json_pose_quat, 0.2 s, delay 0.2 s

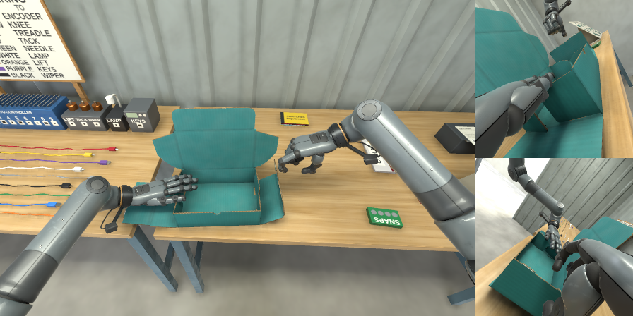R 536 -158 154, 0 29 -96, -3 96 29, 29, tips 17 15 108, 27 77 109, 6 43 75, -13 40 66. L 513 202 12, 12 -43 -89, -44 78 -44, 28, tips 58 -103 74, 33 -142 97, 6 -153 101, -22 -142 99. Base. Head 0 46. Camera 128 -1 628, 70 0 -72, 0 -100 0
{"right": {"position": [0.536, -0.158, 0.154], "rotation": [0.000, -0.015, 0.989, 0.144], "gripper": 0.029, "thumb": [0.017, 0.015, 0.108], "index": [0.027, 0.077, 0.109], "middle": [0.006, 0.043, 0.075], "ring": [-0.013, 0.040, 0.066]}, "left": {"position": [0.513, 0.202, 0.012], "rotation": [0.006, -0.237, 0.944, -0.231], "gripper": 0.028, "thumb": [0.058, -0.103, 0.074], "index": [0.033, -0.142, 0.097], "middle": [0.006, -0.153, 0.101], "ring": [-0.022, -0.142, 0.099]}, "base": [0.000, 0.000, 0.000], "head": [-0.001, 0.802]}

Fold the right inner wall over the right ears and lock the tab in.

{"right": {"position": [0.540, -0.204, 0.105], "rotation": [-0.004, -0.013, 0.971, 0.240], "index": [0.027, 0.078, 0.109], "middle": [0.006, 0.044, 0.074]}, "left": {"position": [0.512, 0.203, 0.002], "rotation": [0.005, -0.238, 0.946, -0.221], "thumb": [0.058, -0.103, 0.075], "index": [0.034, -0.142, 0.097], "ring": [-0.023, -0.140, 0.101]}}
